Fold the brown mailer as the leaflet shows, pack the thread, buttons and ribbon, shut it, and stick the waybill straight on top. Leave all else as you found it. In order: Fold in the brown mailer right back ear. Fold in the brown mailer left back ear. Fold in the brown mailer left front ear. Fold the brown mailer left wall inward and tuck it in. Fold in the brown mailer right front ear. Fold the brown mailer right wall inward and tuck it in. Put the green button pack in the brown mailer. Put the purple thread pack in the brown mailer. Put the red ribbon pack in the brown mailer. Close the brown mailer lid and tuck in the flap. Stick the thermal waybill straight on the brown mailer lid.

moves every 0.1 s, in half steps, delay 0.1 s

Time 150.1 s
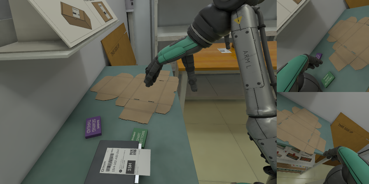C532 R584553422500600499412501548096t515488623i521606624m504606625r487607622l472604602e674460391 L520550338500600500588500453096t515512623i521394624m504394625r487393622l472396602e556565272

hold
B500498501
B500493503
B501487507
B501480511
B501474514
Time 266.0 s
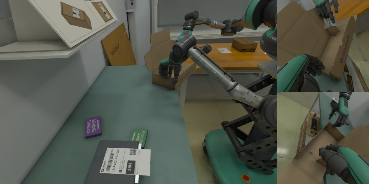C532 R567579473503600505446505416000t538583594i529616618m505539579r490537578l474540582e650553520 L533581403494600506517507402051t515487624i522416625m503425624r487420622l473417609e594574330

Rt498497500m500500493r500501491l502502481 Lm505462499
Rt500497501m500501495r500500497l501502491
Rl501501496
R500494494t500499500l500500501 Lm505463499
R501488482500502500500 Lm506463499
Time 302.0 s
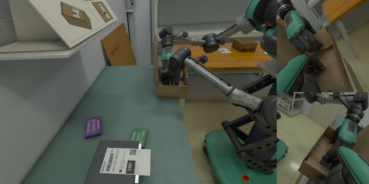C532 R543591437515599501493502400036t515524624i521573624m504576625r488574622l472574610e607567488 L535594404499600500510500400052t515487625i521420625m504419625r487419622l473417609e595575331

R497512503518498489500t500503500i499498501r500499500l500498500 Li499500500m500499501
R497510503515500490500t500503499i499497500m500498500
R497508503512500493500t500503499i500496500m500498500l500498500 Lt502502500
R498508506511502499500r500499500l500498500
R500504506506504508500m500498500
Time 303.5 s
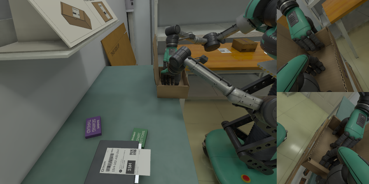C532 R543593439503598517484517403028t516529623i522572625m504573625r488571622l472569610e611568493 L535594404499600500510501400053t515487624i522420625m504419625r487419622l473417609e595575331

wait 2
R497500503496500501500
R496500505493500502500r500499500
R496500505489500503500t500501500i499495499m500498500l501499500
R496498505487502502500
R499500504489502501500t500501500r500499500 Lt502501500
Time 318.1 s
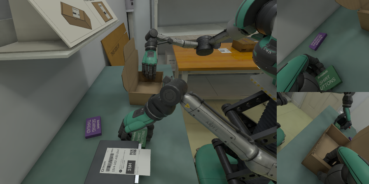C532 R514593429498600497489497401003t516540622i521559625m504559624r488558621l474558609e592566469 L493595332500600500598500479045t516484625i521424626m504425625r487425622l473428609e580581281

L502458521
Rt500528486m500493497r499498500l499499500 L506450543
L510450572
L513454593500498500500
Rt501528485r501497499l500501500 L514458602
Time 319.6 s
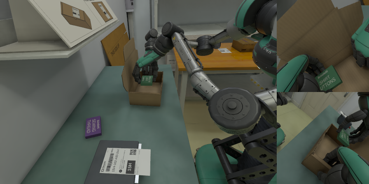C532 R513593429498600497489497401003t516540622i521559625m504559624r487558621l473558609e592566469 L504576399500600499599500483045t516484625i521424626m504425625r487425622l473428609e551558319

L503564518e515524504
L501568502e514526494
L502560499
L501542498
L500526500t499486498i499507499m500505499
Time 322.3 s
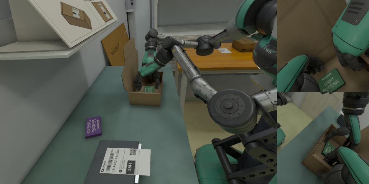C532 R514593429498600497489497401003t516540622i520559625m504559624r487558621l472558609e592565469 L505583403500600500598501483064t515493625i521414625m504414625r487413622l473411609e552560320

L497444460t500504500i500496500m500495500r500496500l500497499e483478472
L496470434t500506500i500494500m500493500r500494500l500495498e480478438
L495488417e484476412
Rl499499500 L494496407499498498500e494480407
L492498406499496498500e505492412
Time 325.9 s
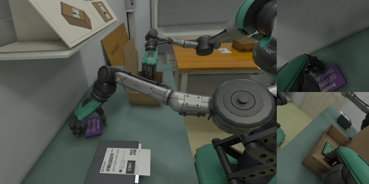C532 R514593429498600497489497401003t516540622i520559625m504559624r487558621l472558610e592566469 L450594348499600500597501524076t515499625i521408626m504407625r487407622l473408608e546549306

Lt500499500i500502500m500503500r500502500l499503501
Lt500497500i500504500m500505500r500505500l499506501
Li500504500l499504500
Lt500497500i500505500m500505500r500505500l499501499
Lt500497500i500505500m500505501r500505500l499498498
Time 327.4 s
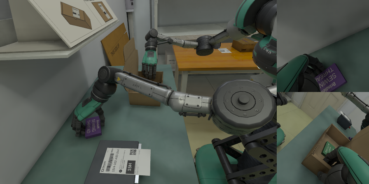C532 R514593429498600497489497401003t516540622i520559625m504559624r487558621l472558610e592566469 L450594348499600500597501524054t515492625i521423626m505424625r487424622l473409609e546549306

Lt500501500i500506500m499505500
Li500506500m500499500
Li500507500
Rt500526487i500481492r500496498l501500500 Li500502500m500501500r500501500
Lt500492500i500505499m500504500
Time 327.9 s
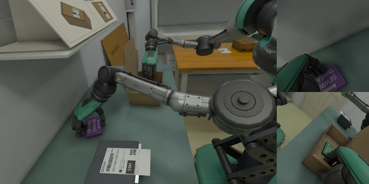C532 R514593429498600497489497401003t516540622i522559625m504559624r487558621l472558610e592566469 L449594348499600500597501524054t515494625i521426626m504425625r487424622l473409609e546549306

Ri499482493 Lt501484499i500508498m500506499r500502499l500501500
Ri496485494r500498499l500499499 Lt501481499i500510498m500505499r500503499
Ll500501500
Lt501482498i499512497m500507498l500502501
Ri498482492 Li499513497
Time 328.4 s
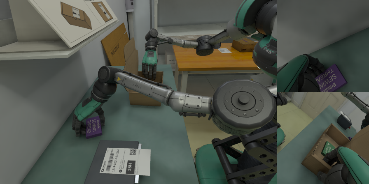C532 R514593429498600497489497401003t515540622i521559625m504559624r486558621l472558609e592566469 L450594348499600500597501524050t515491625i521427626m504427625r487426621l473411609e546549306

hold
Li500512498l500499500
Ri500481492 L502502501
L502492501
L506480500
Ri498483493 L522464496e501496467
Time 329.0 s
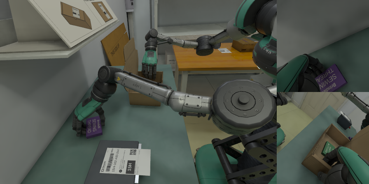C532 R513593429498600497489497401003t515540622i523559625m504558624r486558621l472558609e592566469 L450593348500600500597500524050t515492624i521427626m504427625r487427621l473412609e546549306

L544460492
L568464487
L585472485501502498500
L592474491501504498500
L592472500501506498500
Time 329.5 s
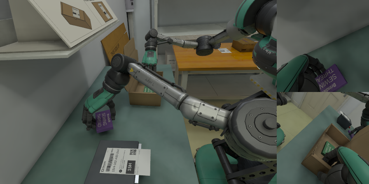C532 R513593429498600497488497401003t516540622i524559625m504558624r486558621l472558609e592566469 L466584345499600500597501524050t515492624i521427626m504427625r487427621l473412609e551553288

L590470512499510498500e519506457
L589470522499514496500e513500468
L587472529499518496500
L583472537501518498500
L568478553501518498500
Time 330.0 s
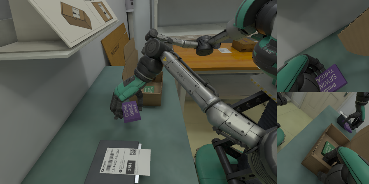C532 R513593429498600497488497401003t516540622i524559625m504558624r486558621l472558609e592566469 L490577350499600500599501512050t515492624i521427626m504427625r487427621l473412609e555555280

L553486569501520498500t499482499r500501500
L540490584499522498500
L532492591501522498500e478496554
L525496593501520498500e478492560
L517498592500516500500t502481499
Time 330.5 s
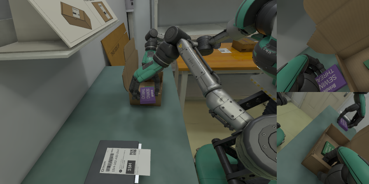C532 R514593429498600497489497401003t516540622i524559625m504558624r486558621l472558609e592566469 L502574370500600500600500493050t514492624i521428626m504427625r487427621l473412609e550555293

Rt501527486r501497499 L508500596500510500500
L501504596502506501500
L496506594502504501500
L496512586500504500500
Ri496482492 L498530564
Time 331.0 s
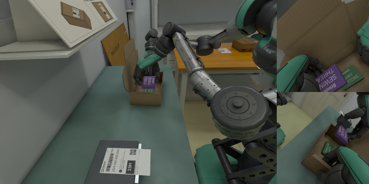C532 R513593429498600497489497401003t516540622i524559625m504558624r487558621l472558609e592566469 L504575396501600500599499485050t515492625i521428626m504428625r487427621l473412609e548553315

L500548537501502502500e506508523
L499558516
Ri500480491 L499558504
L501546498
Ri498481491m501493496l500500501 L499528498t501486499i499508498m500504499
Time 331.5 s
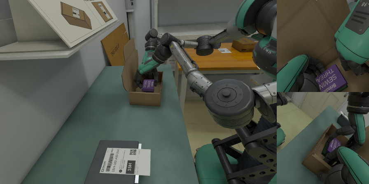C532 R513593429498600497489497401003t516540622i524558625m504558624r487558621l472558609e592566469 L504588404500600500599500483050t515492625i521428626m504428625r487427621l473412609e550557318

Ri494484493 L501512498t500495500i500503500m500502500
Lt500501500i500499500m500499500r500499500
Rt502527486i498481492r500496498l500501500 Lt500501500i500499500m500499500r500498500
L500502500t500501500i500498500m500498500r500497500l500498499
Lt500502500i500498500m500497500r500497500l500497499
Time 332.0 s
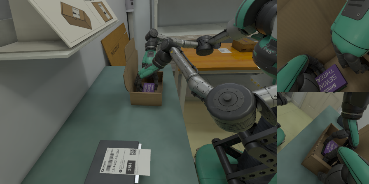C532 R514593429498600497489497401003t515540622i524558625m504558623r486558621l472559610e592566469 L504591403500600500599500483054t515494625i521426626m504426625r487426621l473412609e551558317

Rt502527486i496483492m500494497r501497499l501498499 Lt500505500i500493500m500492500r500493500l500493498
Lt500507500i500486500m500484500r500487500l499490496
Lt500503500m500483499l499493497
Lt500499500m501486499l499497499
Rt502527487i496481492 Lt500496500i500499500m501491499
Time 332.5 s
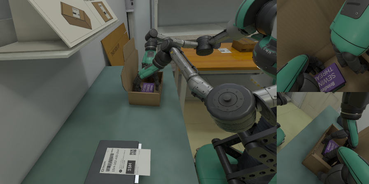C532 R513593429498600497488497401003t516540622i524559625m504558623r487557621l473557609e592566469 L504591404500600500599500483074t515500625i521412626m504410625r487412621l473405607e551558317

Lt500495500l500501500
Ri497480491 Lm500498500l500502501
Lm500501500l500503501
Ri499478490 Lm499503500l500503501
Lm499504500
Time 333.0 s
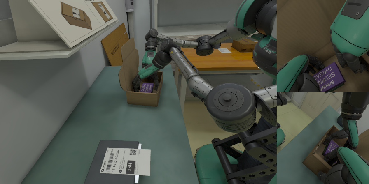C532 R514593429498600497489497401003t515541622i520560625m504559623r487557621l473557609e592566469 L503591404500600500599500483071t515495625i521412626m504406625r487411621l472408608e551558317

Lm500505501l500501501
Ll500501501
Ll500501500
Lm500501500
Ll500499500
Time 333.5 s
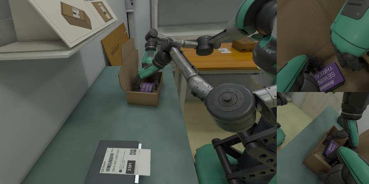C532 R514593429498600497489497401003t514540622i517559625m504559623r487557621l473557609e592566469 L504591404500600500599500483069t515495625i521412626m504411626r487411621l472410609e551558317

Rt504527486i502477489
Lm500501500
Ri501478490m501494498r500498499
Ri498480491
L500496500
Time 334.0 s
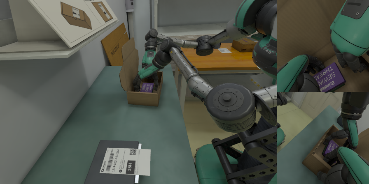C532 R514593429498600497489497401003t515540622i519559625m504559624r487557621l473557609e592566469 L504591404500600500599500483068t515495625i521412626m504412626r487411621l472409609e551558317

Ri501478490 L500478500
Ri498480491r500499500 L500456500
Ri500479490 L499434496
R500500500i503477489 L498424487t500498500m500502500r500502500l500502501
L495436461i500499500m500501500e486476471
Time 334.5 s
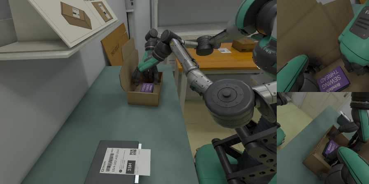C532 R513593429498600497489497401003t516540622i520559625m505559624r486557621l473557609e592566469 L503578402500600500599500484068t515494625i521412626m504412626r487412621l472409609e549554318

Ri499479490r500498499 L492460435t500492500i500502500m500502500e491488445
L489474416t500499500e497500430
Ri497481492 L487484407t500495500m500502500e504504422
Ri494485494 L482490405t500503500m500500499
Ri495483493 L477490406
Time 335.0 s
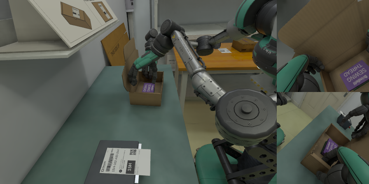C532 R514592429498600497489497401003t517540623i522559625m505558624r486558621l473557609e592566469 L500571380499600500599501483061t515489625i521414626m504414625r487413621l473412610e548553299

Rt500527486i498480491 L470494408501498498500m500499500
L466496409
L464496408
L464494408e520488437
L464494408e521484442
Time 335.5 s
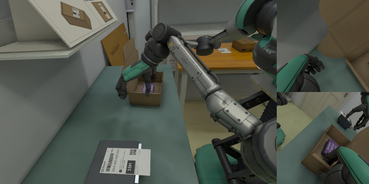C532 R514593429498600497489497401003t517540622i522559625m504559624r486558621l473557609e592566469 L491569355500600501599500484064t515492625i521414626m504413625r487413621l473412610e553552280

L464494410e522486446
L464496410500498500500
L462496410
L459496411
L459498411
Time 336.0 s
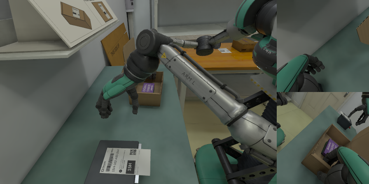C532 R514593429498600497489497401003t517540622i522559625m504559624r486558621l473557609e592566469 L480568331501600500599500485064t515492625i521414626m504413625r487413621l473412610e559549268

L457500412
L456500414499498502500
L454500414
L455500412
L457500412
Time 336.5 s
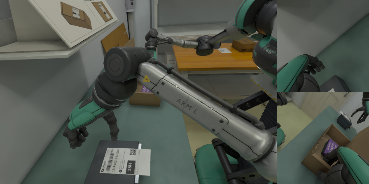C532 R514593429498600497489497401003t517540622i522559625m504559624r486558621l473557609e592566469 L468568307500600500599500485064t515492625i521414626m504413625r487413621l473412610e562546263

L456502414
Rt499526486r501498499 L454506414499498502500e494482500
L456512414
L457518417
L462530424
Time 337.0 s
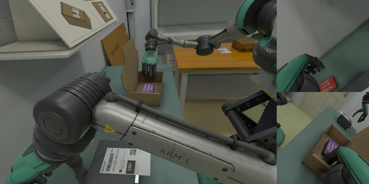C532 R514593429498600497489497401003t516540622i522559625m504559624r487558621l473557609e592565469 L455571283500600501599500486064t515492625i521414626m504413625r487413621l473412610e560542264

L472548444
L483564466
L493564481
L498550493
L500528500
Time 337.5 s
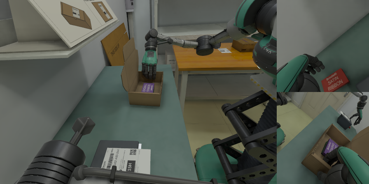C532 R513593429498600497489497401003t516540622i522559625m504559624r487558621l473557609e592565469 L451585274500600501599500486064t515492625i521414626m504413625r487413621l473412610e558545267

hold
hold
hold
L499508502
L499518504
L499528504500502500500
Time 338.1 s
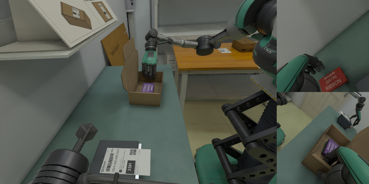C532 R513593429498600497489497401003t516540622i522559625m504559624r487558621l473557609e592565469 L451588275500600500599500486064t515492625i521414626m504413625r487413621l473412610e559547268

L499534504
L501530504500502500500
L501522502
hold
Li500500499
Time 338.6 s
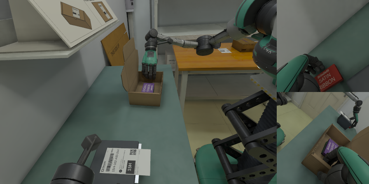C532 R514593429498600497489497401003t516540622i522559625m504559624r487558621l473557609e592565469 L451595276500600500599500485064t515492625i521414626m504414625r487413621l473412610e559549269

hold
Lt500496500i500503500m500505500r500505500l500502500
Li500506500l500502500
Lr500505500l500501499
Lt500496500i500505500m500505500r500505500l499498499
Li500505500m500505500r500505500l499497498
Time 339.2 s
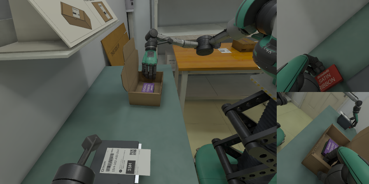C532 R514593429498600497489497401003t516540622i522559625m504559624r487558621l473557609e592565469 L451595276500600500599500485056t515490625i521420625m504418625r487419621l473417611e559549269

Lt500496500i500505500r500505500l499496498
Lt500496500i500505500m500505500r500505500l499492498
Lt500495500i500505500m500505500r500504500
Li500505500r500504500
Lt500495500i500505500m500504500r500504500
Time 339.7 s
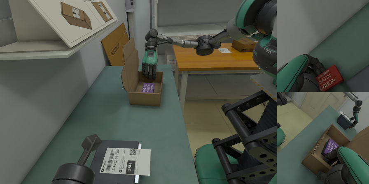C532 R514593429498600497489497401003t516540622i522559625m504559624r487558621l473557609e592565469 L451595276500600500599500485045t515485625i521426625m504426625r488426621l472411609e559549269

Ri498479490m500493496 Lt500500499i500505500m500504500r500504500
Li500501500m500505500r500499500
Lt500494499i500502499m499500500r500499500
Ri501478490m500493497 Lt501486499i500504499r500501500
Lt501480497i500508498m500501499
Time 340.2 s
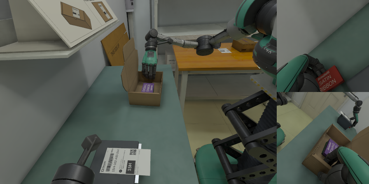C532 R514593429498600497489497401003t514540622i518559624m504558623r487558621l473557609e592565469 L451595276500600501599500485042t515485624i521428625m504429625r487428621l472410609e559549269

Lt501481497i500509498m501504499l500501500
Ri502477489l499500500 Li500510498m501505499r500502500
Lt500483497
Rt503527487i501478490l499500500 Lr500503499l500501500
Ri497482492m501494497r501499500l501499500 Ll500502501
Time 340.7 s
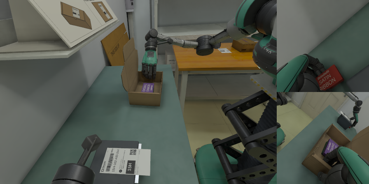C532 R513593429498600497489497401003t515539622i523558624m504558623r487558621l472558609e592565469 L451595276500600500599500485040t516483624i521428625m504428625r487428622l472411609e559549269

hold
Ri499480491 L501496498
L501482498l500499500
L501458498
Rt503527486i502478489r500497499l500499500 L503432497
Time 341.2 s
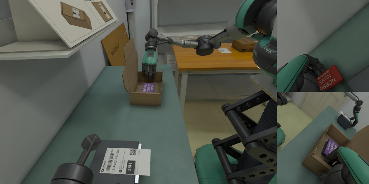C532 R513593429498600497489497401003t514540622i517558624m504558623r487558621l472557609e592565469 L451592275500600500599500484040t516483624i521428625m504428625r487429621l472412610e559547268

L508420502
Rt504527486i501479490l499500500 L515420515e506476479
Rt503528486i499481492 L527434537e514484475
Ri497484493m500494498 L539450561
Ri494487494l501499500 L544466577
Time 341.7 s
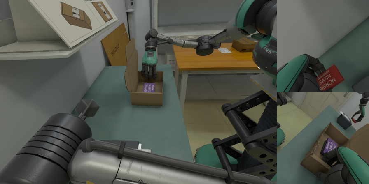C532 R513592429498600497489497401003t517539623i526557625m504558623r487558621l472558609e592565469 L455573281499600500599501485040t516483624i521428625m504428625r487429621l472412610e561543262

Ri495485494 L546478584
Ri497483492 L550488587
Ri498481491 L549496589
L549500589
L549500589
